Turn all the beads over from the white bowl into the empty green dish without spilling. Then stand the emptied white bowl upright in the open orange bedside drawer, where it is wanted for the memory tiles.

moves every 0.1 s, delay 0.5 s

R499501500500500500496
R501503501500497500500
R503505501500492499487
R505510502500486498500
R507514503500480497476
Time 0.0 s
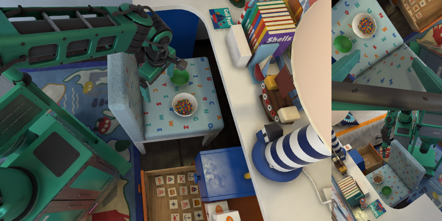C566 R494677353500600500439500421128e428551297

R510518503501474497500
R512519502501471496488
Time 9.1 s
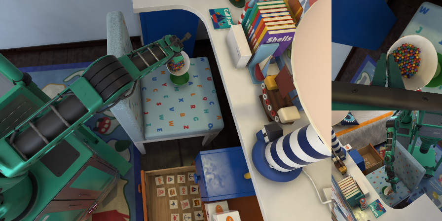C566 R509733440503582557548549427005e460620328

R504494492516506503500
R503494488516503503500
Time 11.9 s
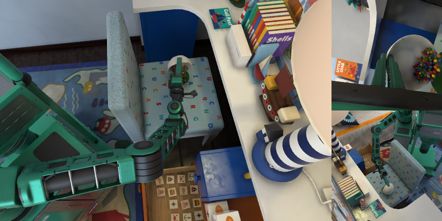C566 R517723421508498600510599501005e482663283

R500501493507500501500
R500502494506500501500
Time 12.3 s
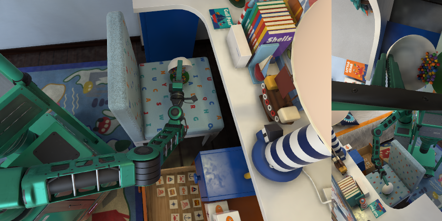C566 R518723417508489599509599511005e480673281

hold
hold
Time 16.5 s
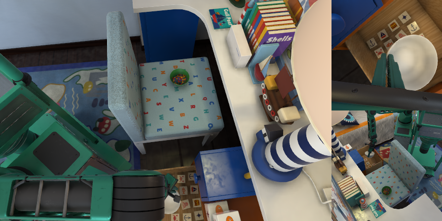C566 R512790263530595496439516423005e484620259

R497550485492505506500
R497547490495504504500
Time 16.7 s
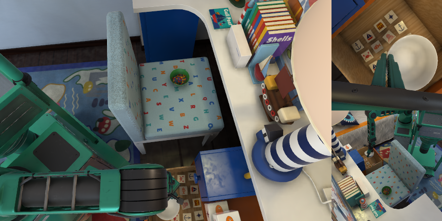C566 R512797258523596488434507425005e485624261

R498540494497502503500
R499531498
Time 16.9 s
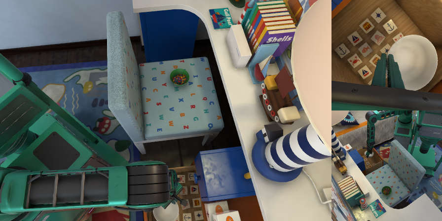C566 R511810251512596476428492431005e486641266

R499521500
R499511500
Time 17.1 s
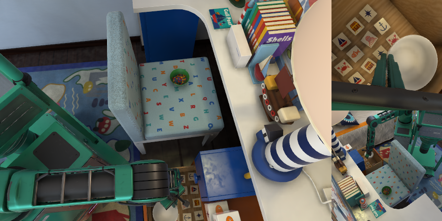C566 R511818248507596471427485434005e486647267

hold
hold
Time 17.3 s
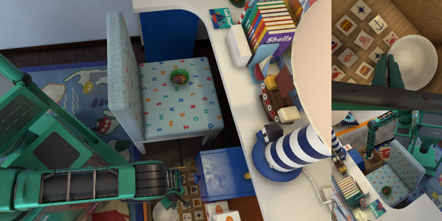C566 R511828246503595468425481436005e485659269

hold
hold
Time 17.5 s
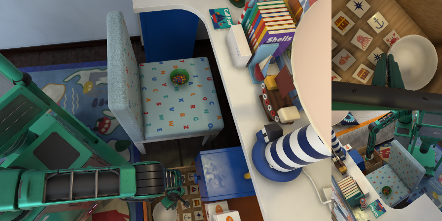C566 R510834245502594467425480437005e484668270

hold
R500499500
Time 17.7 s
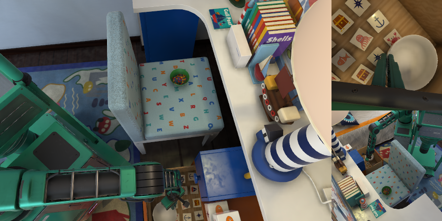C566 R510836245503594467425480436005e483670270

hold
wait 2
R496504502
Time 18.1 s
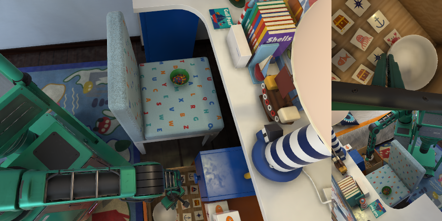C566 R510836245503595467425480436005e483670269

R492508503
R491512503
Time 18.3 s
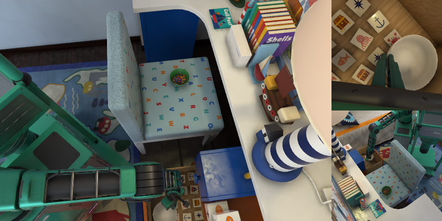C566 R511835245503595467425480436005e483670269

R494514502
R496515501
R498512501
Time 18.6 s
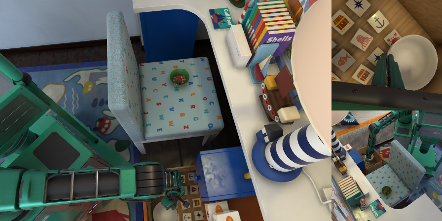C566 R510836245503595467425480436005e483670269

R500509500
R500507500
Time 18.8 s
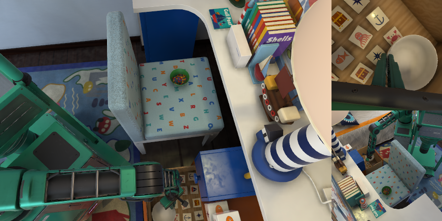C566 R508838246503594467425480436005e482673270

hold
hold
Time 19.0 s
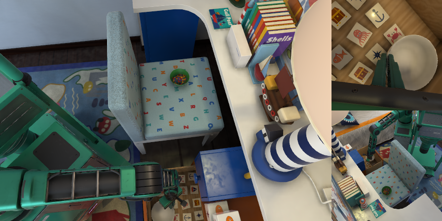C566 R507841246502594467425480436005e482675270

hold
R499501500500501500531
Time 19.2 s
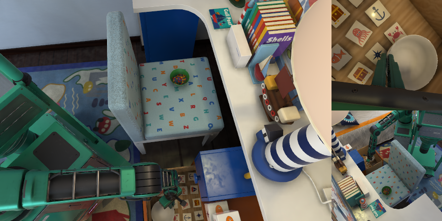C566 R507843246503594467425480436005e481678270

hold
hold
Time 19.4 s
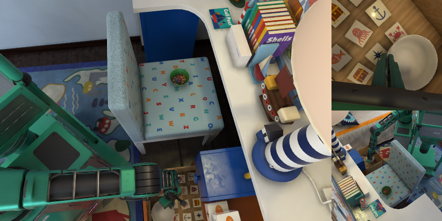C566 R507845246503594467426480436005e480679270

hold
hold
hold
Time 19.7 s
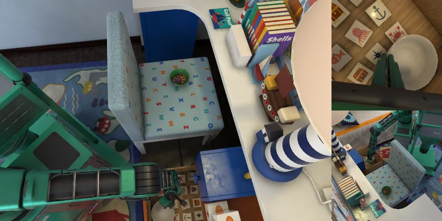C566 R507845246502595467425480437005e480679270

R500495501
R499488503
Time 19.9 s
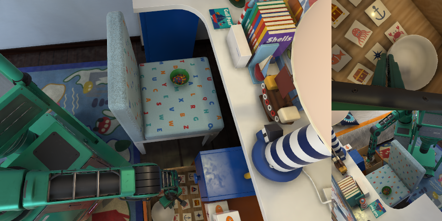C566 R507845246502595467425480437013e480679270

R499477505
R499464506
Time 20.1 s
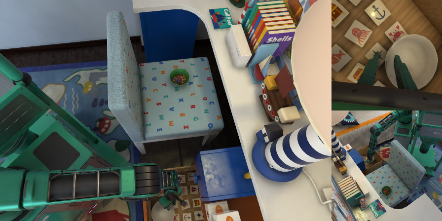C566 R507845246502595467425480437036e480680270

R499455504
R498450502e509452499
R497448500
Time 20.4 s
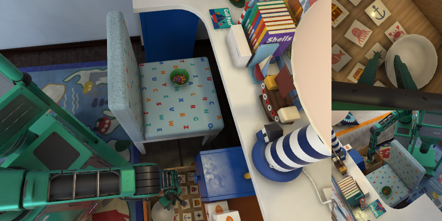C566 R507843246502595467425480437036e481677270

R497446499
R497447497
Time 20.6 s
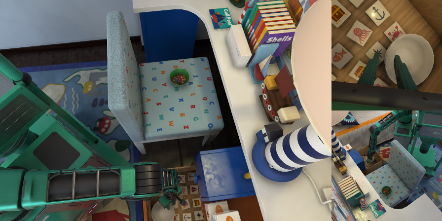C566 R507840247502595467425480437036e482674271

R497446496
R497449496
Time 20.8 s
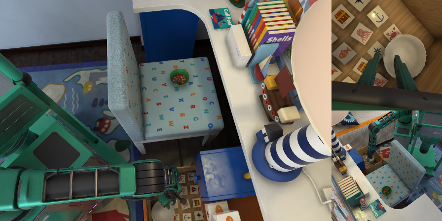C566 R507830248503595468425481437036e484663271

R498453496
R498462497
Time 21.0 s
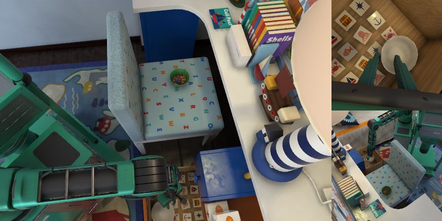C566 R506818249503595468425481437036e486651271

R498474497
R499485498
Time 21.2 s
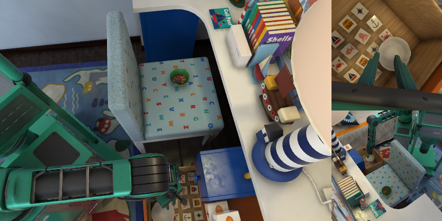C566 R506806248503595468425481437036e486640270

hold
hold
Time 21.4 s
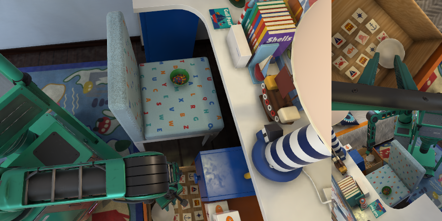C566 R505795247503595468425481437036e485628269

hold
hold
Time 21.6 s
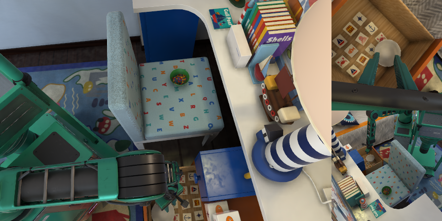C566 R505786246503595468425481437036e484620268

hold
R499500501
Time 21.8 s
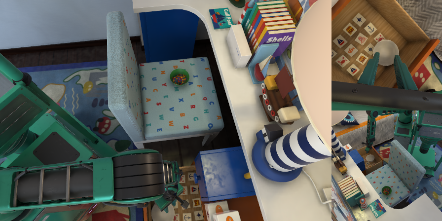C566 R505783246503595468425480437036e483616267

hold
hold
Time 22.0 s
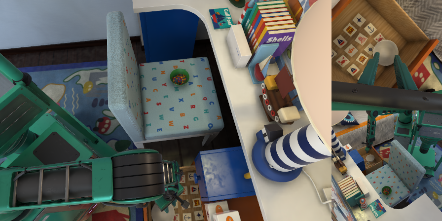C566 R505782246502595468425480437036e483616268

hold
hold
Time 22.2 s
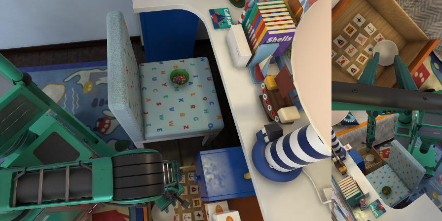C566 R505782246502595467425480437036e483616268

hold
hold
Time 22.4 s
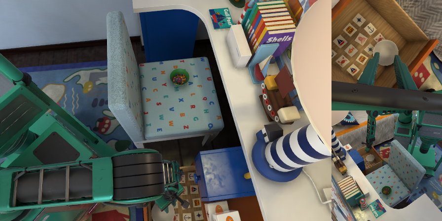C566 R505782246502595467425480437036e483616268

hold
hold
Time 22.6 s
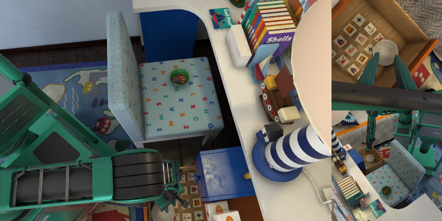C566 R505782246502595467425480437036e483616268

hold
hold
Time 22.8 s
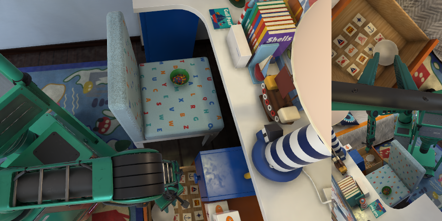C566 R505782246502595467425480437036e483616268

done
